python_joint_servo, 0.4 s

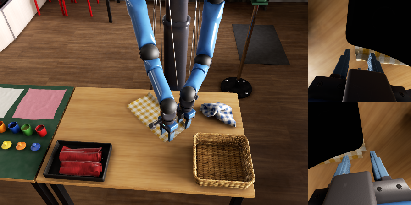R joints -26 48 34 -1 -84 -113, 614 45 46, -3 -4 -100, 65 76 -5, 49. L joints -11 16 88 3 -105 -29, 518 123 45, -3 -5 -100, -65 -76 6, 43. Torso joints 683. Base. Camera 1449 165 1156, -68 -15 -72, -18 98 -3
right.servo_j([-0.462, 0.838, 0.588, -0.021, -1.467, -1.971])
right.gripper.move(0.049)
left.servo_j([-0.183, 0.282, 1.531, 0.053, -1.837, -0.508])
left.gripper.move(0.043)
torso.move(0.683)
base.move(0.000, 0.000, 0.000)

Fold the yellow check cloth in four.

right.servo_j([-0.462, 0.839, 0.591, -0.020, -1.472, -1.972])
left.servo_j([-0.183, 0.283, 1.537, 0.053, -1.845, -0.508])
torso.move(0.669)
